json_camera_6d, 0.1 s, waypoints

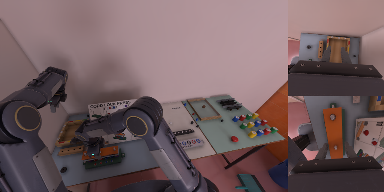R -253 321 596, -1 77 64, -18 -63 76, 52. L -507 69 589, -47 73 50, -18 -63 76, 30. Base. Camera 735, 0 -77 -64
{"right": {"position": [-0.253, 0.321, 0.596], "rotation": [-0.983, 0.111, -0.145, -0.183, -0.627, 0.757], "gripper": 0.052}, "left": {"position": [-0.507, 0.069, 0.589], "rotation": [-0.867, -0.264, -0.422, -0.176, -0.631, 0.756], "gripper": 0.030}, "base": [0.000, 0.000, 0.000]}

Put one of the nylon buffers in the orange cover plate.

{"right": {"position": [-0.252, 0.321, 0.595], "rotation": [-0.985, 0.110, -0.133, -0.173, -0.627, 0.760], "gripper": 0.052}, "left": {"position": [-0.506, 0.069, 0.589], "rotation": [-0.868, -0.264, -0.421, -0.175, -0.631, 0.756], "gripper": 0.030}, "base": [0.001, 0.000, -0.001]}
